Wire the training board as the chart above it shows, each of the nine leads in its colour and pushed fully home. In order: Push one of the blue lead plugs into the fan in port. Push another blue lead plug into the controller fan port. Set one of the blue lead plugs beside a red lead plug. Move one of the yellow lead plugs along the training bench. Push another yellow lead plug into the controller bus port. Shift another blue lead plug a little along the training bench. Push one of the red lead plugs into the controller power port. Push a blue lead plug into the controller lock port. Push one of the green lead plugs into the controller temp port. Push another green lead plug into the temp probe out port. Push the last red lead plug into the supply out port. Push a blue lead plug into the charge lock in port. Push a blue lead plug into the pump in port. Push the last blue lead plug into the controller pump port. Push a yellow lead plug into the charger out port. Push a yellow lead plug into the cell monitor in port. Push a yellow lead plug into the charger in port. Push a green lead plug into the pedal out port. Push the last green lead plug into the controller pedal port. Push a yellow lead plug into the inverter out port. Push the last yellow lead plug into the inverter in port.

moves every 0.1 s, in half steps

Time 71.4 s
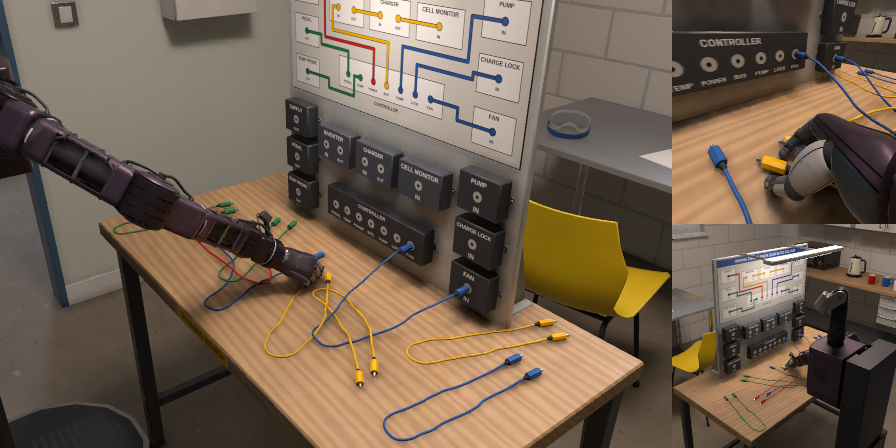C527 R485690566521577560594500467014t513520605i513557605m506536562r491533555l482533550e418618506

Rt499505500i500496500
Rt499505500i500495500
Rt499505500
Rt499505500i500495500
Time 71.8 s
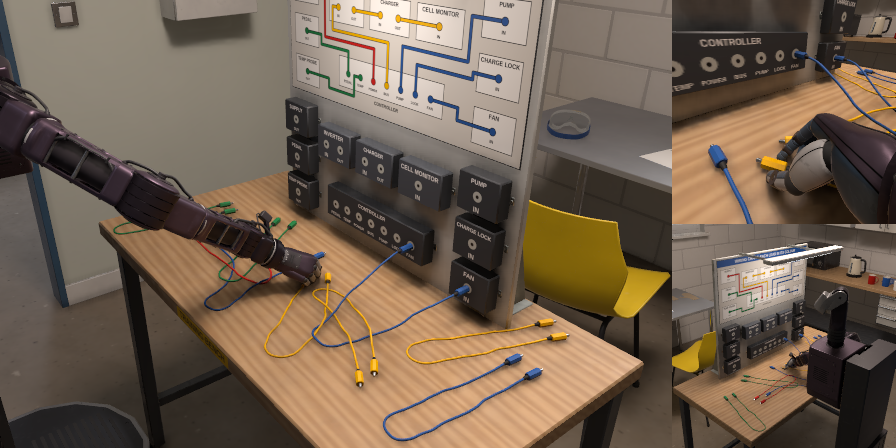C527 R485690566521577560594500467006t514526605i513552606m506536562r491533555l482533550e418618506

Rt499502500i501494500
Rt500509497i502491497r500500499
Rt501518493i503484493m500500498r500500498l501500498
Rt501523491i503482491m500500497r500500497
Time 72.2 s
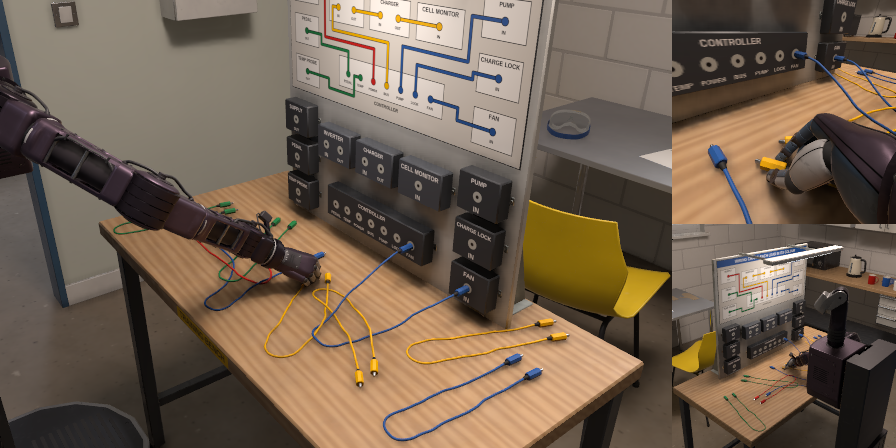C527 R485690566521577560594500467004t514526605i514549606m506536562r491533555l482533550e418618506

Rt500514495i501489496
Rt500511497i500491497m500500497r500500498l501500498
R498496501r500500498
R498494501m500500497r500500498l501500498
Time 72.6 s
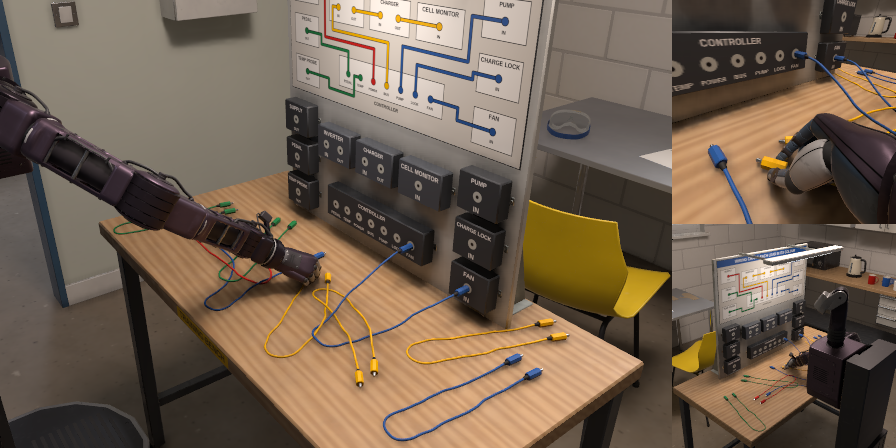C527 R485690566521577560594500467003t514528605i513550605m506537558r491533552l483533547e418618506

R496488501r500500498l500500498
R494482500
R484474501501498502500m500500498r500501498l500500498
R467466502501494504500
